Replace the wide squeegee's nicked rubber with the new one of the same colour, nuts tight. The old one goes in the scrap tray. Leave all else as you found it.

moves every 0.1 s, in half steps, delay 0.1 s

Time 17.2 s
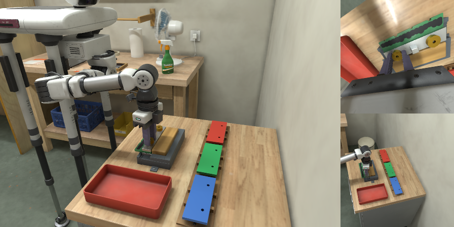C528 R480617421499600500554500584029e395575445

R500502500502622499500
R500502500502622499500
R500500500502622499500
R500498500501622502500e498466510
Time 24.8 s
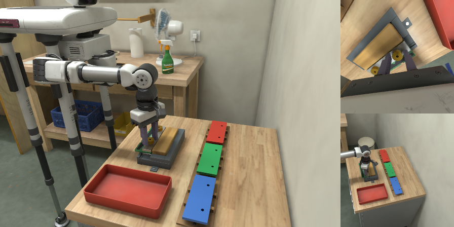C528 R480616421501600499424500436034e394560449

R500500500501622502500e502502499
R500500500500622500500
R500500500500622500500e500500500
R500500500500622500500e499506498
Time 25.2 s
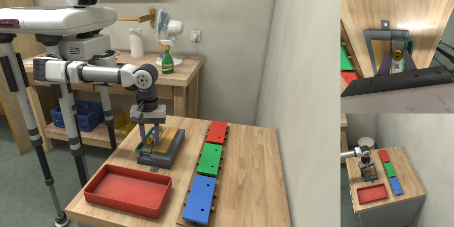C528 R480617421500600499401500515034e394560449

R500502500502622499500
R500500500501622502500e501506497
R498500501501614502487
R500500500500572500500
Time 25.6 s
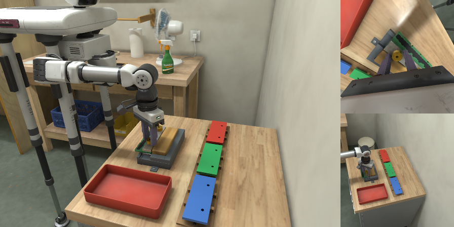C528 R480616421500600499445500583034e394560449

R499500498500520500500
R500500500500456500500
R500500500500408500500
R500500500500384500500
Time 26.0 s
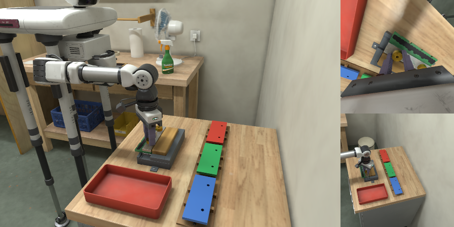C528 R480617421500600499446500584027e394561449

R501500502500378500493e500536489
R501500502499378498504
R502500499499378498500
R502500499500378500500
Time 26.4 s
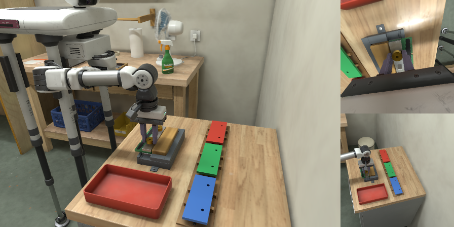C528 R480617421500600499401500516027e394567447

R500500500500378500500
R500500500499378498500
R500500500499378498500
R500500500500378500500
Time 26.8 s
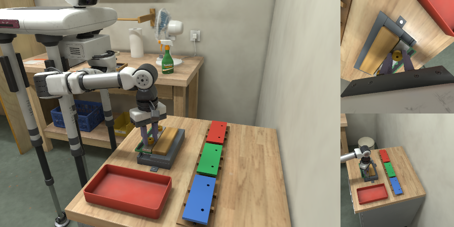C528 R480617421500600499422500437027e394572446

R500500500500378500500
R500500500500378500500e496494502
R500500500500378500500
R500500500499378498500
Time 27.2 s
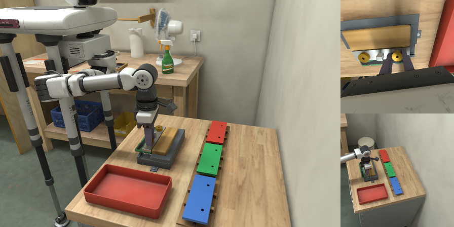C528 R480617421500600500495500400027e395574445

R500498500500378500500e502506499
R500500500500378500500e497488503
R500498500499378498500
R500498500499378498500
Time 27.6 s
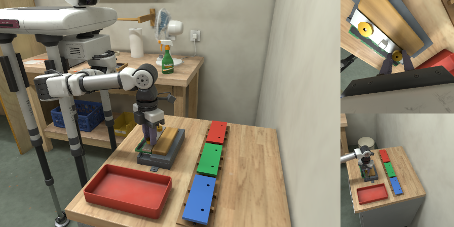C528 R480617421500600500571500430027e395574445

R500498500500378500500e504504498
R500498500500378500500e502482504
R500498500499378498500
R500498500499378498500
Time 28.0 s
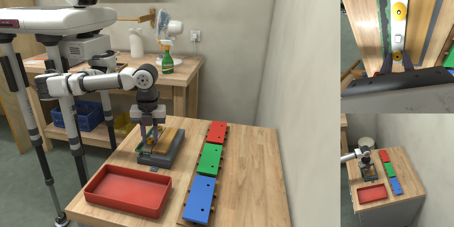C528 R480617421499600500600501506027e395573445

R500498500499378498500
R500498500500378500500
R500498500500386500500
R500498500500426500500
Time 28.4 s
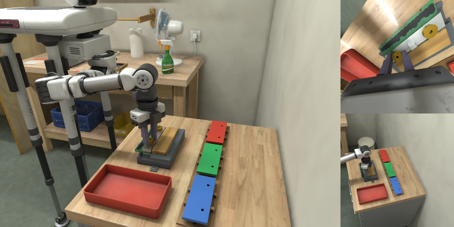C528 R480616421499600500562500579027e395576444

R500498500500468500500
hold
hold
R500498500500502500510
R500498500500512500507
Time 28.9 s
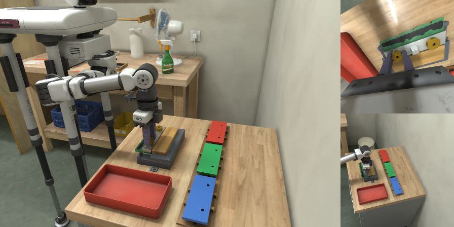C528 R480616421499600500542500591027e395577444

R500498500500548500500
R500498500500586500500
R500498500500608500500
R500502500500612500500
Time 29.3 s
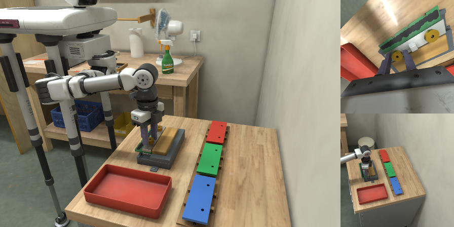C528 R480616421499600500567500574034e395576444

R500502500502612499500
R500500500502614499500
R500500500500614500500
R500500500501614502500
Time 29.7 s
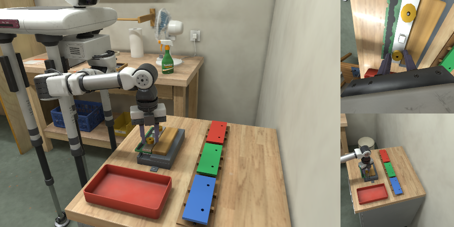C528 R480616421500600501600500506034e395573445

R500500500500612500500
R500500500500612500500
R501500502500612500500
R501500502500614500500
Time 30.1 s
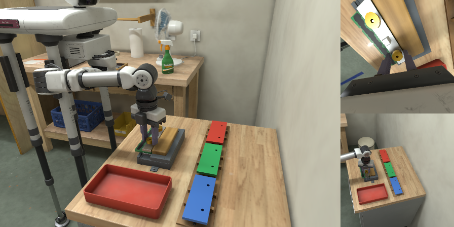C528 R480616421500600500575500434034e394568446

R500500500502614499500
R499500498502612499500
R500500500500612500500
R500500500501612502500e502480505
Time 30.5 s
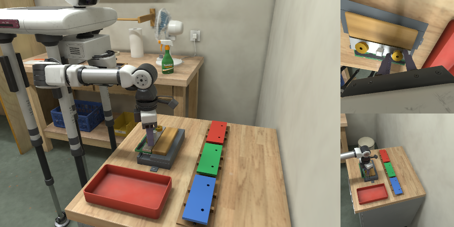C528 R480616421501600500506500400034e394563448

R500500500501614502500e501494502
R500500500500614500500
R500500500500612500500e499506498
R500498500500612500500e499504498
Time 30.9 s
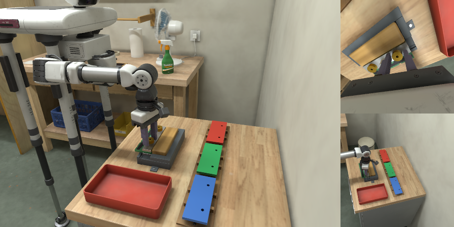C528 R480617421500600500434500425034e394560449

R500502500502614499500
R500500500501614502500e502500499
R500500500501612502500
R502500499500604500487e503496501
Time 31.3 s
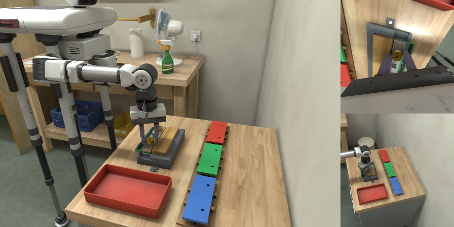C528 R480616421500600499400500493034e394560449

R500500500500568500500
R501500502500518500500
R500500500500454500500
R500500500500406500500
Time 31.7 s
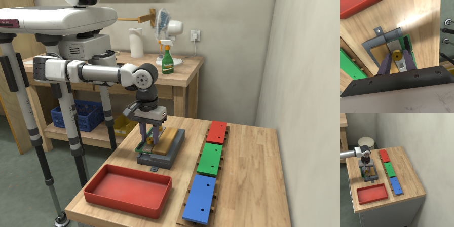C528 R480616421500600499408500540034e394559449

R500500500500382500500
R500500500499378498500
R500498500499378498500
R500500500499378498500
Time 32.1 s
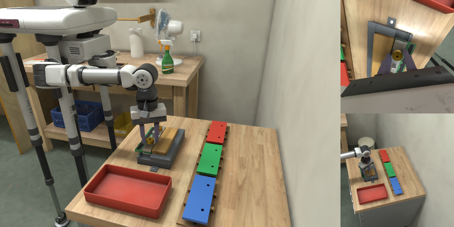C528 R480616421500600500405500469034e394565447

R502498499498376501500
R502498499499376498500
R502498499499376498493
R502498499499376498504
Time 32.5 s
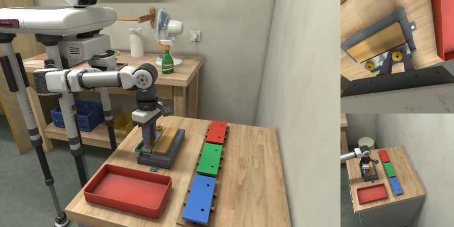C528 R480616421500600500461500408027e394570446

R502498499499376498500
R503498501499376498500
R501498502499376498500e498498501
R501498502499376498500e499490503
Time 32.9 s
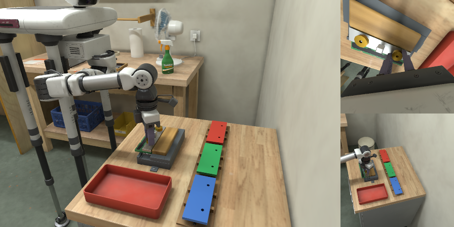C528 R480616421500600500543500410027e395574445

R500498500499378498500
R500498500500378500500e504504498
R500498500500376500500e501488502
R500498500499376498500
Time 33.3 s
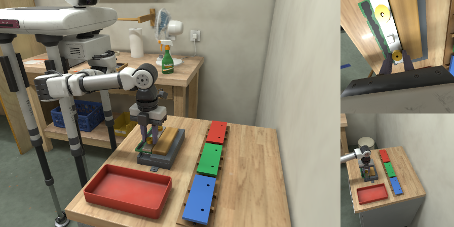C528 R480616421500600501596501473027e395574445

R500496500499376498500
R500496500499376498500
R500494500500376500500
R500494500500386500500
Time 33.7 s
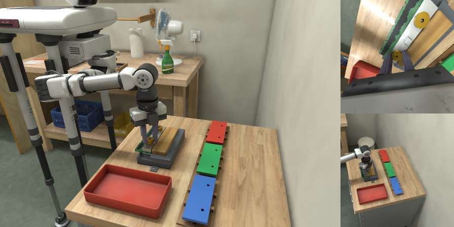C528 R480616421500600500583500555027e395575445

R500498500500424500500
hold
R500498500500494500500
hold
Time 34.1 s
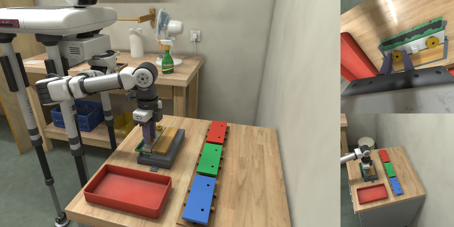C528 R480615421500600500542500591027e395577444

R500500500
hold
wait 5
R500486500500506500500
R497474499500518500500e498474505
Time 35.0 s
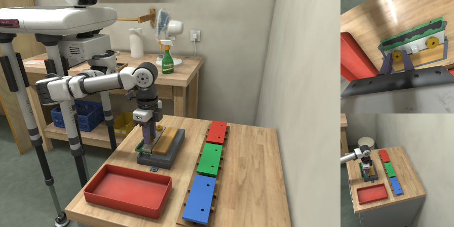C528 R480615421500600500542500591027e395577444

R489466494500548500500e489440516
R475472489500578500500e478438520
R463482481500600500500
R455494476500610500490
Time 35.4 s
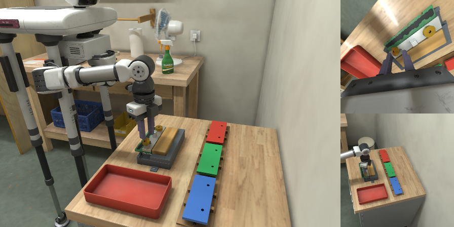C528 R477609419500600500573500568028e394568447

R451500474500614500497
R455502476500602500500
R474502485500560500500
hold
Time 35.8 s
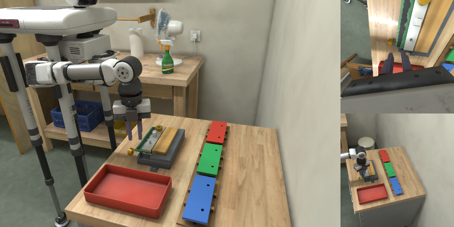C528 R467609414500600500600500502021e387564450

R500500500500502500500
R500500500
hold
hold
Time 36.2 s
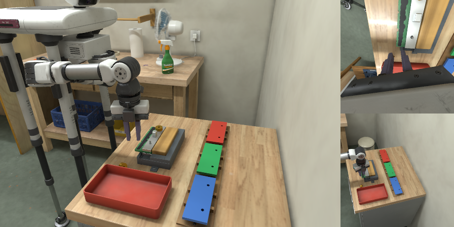C528 R467609414500600500600500499021e386563451

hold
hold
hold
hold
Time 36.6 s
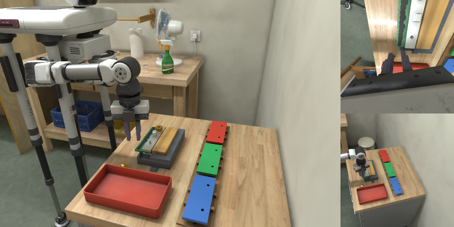C528 R467609414500600500600500499021e386563451

hold
hold
R500500500500500500531
hold
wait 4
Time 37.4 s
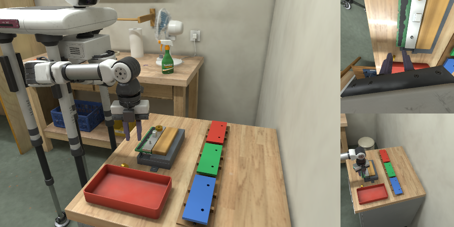C528 R467609414500600500600500499034e386563451

hold
hold
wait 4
R487508486500526500500
R471518469500552500496
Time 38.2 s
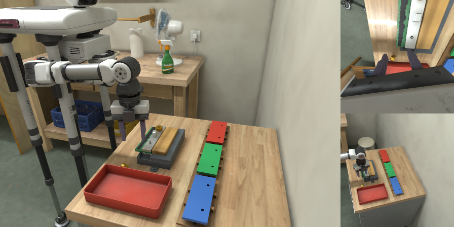C528 R467609414500600500600500499052e386563451

R455528452500580500500
R451534448500590500500
R462546458500572500500
R478554475500542500500
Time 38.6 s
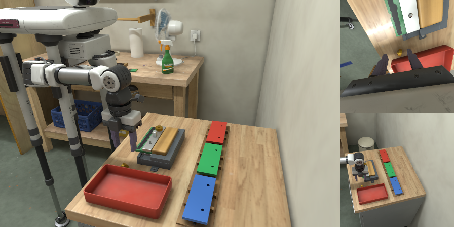C528 R460614406500600500588500453052e382564452

R491556491500516500500
R497550499
R493532505
R489514509500500500500
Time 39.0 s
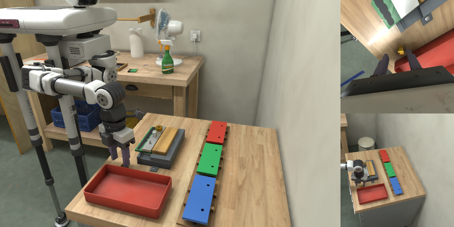C528 R456625403500600500578500437048e381568451

R486504513
R486500513
R486500513
R483500512
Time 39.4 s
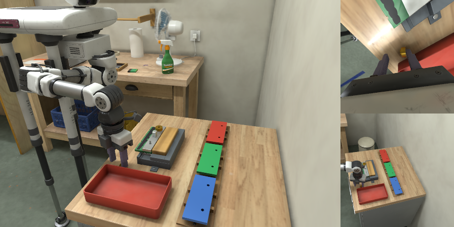C528 R454627405500600500578500437048e378569453

R483498512
R487494510500500500495
R497478503
R507462495500500500492
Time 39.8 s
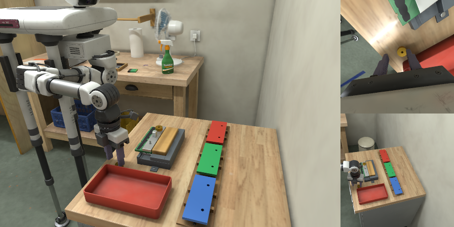C528 R451626407500600500578500437048e374568454

R513454490
R511460491
R508476494
hold
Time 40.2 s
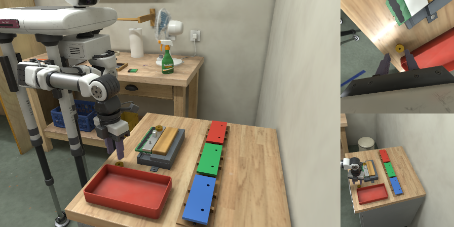C528 R453618406500600500578500437040e377565454

hold
hold
hold
R500478500
R500458500500508500500
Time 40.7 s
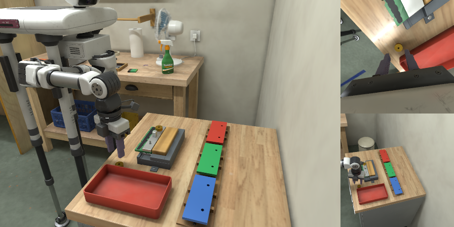C528 R453617406500600500578500437040e377565454

R504456505500538500500
R509470509500574500500
R516482517501598502500e508482503
R522486525501608502500e511488500
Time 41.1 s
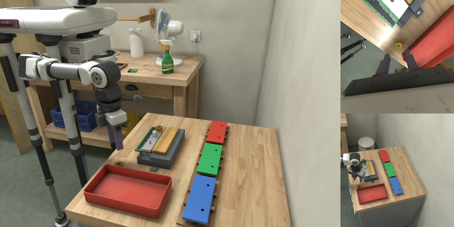C528 R454609407500600500553500415040e378559455

R531494535500612500500e509498496
R536498541500614500500e512496497
R539502544502614499500e514504492
R540502546503614501500e516500493
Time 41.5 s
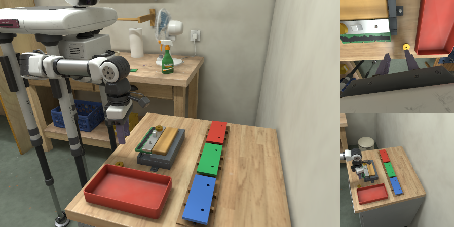C528 R461608414500600500478500402040e380558455

R539502544501616502500e517502490
R539500544500616500500e518500492
R541500543500614500500e520502491
R539502544500614500500e523498492
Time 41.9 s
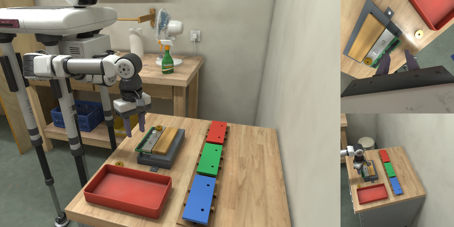C528 R469609423500600500415500447040e384558453

R540502546501614502500e524502489
R539502544500614500500e525500491
R539502544502614499500e527512486
R539500544502614499500e529498492
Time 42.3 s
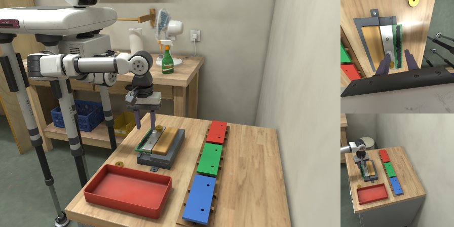C528 R477609432500600500403500522040e389558452

R538500542503612501500e532504488
R535502539501606502500e532496493
R529502531500584500500e524494496
R520502522500558500500e517482503
